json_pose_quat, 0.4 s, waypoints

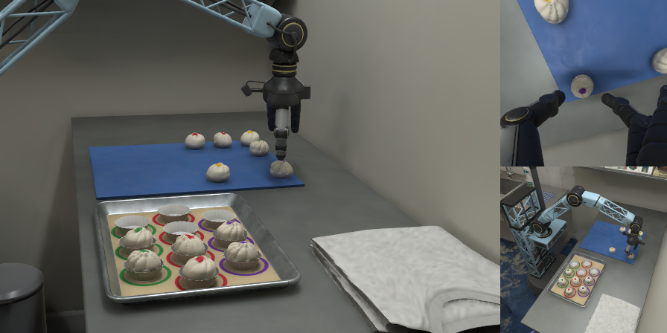R 874 82 91, 2 2 -100, 35 94 3, 64, tips 0 -44 175, 30 125 157, 0 42 178, -30 122 159. Base. Camera 367 -1397 523, 26 92 -30, 96 -27 3
{"arm": {"position": [0.874, 0.082, 0.091], "rotation": [0.007, 0.176, 0.984, 0.013], "gripper": 0.064, "thumb": [0.000, -0.044, 0.175], "index": [0.030, 0.125, 0.157], "middle": [0.000, 0.042, 0.178], "ring": [-0.030, 0.122, 0.159]}, "base": [0.000, 0.000, 0.000]}

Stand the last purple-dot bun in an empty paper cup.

{"arm": {"position": [0.873, 0.079, 0.069], "rotation": [0.008, 0.176, 0.984, 0.014], "thumb": [0.000, -0.046, 0.175], "index": [0.030, 0.124, 0.157], "middle": [0.000, 0.043, 0.178], "ring": [-0.030, 0.126, 0.156]}}
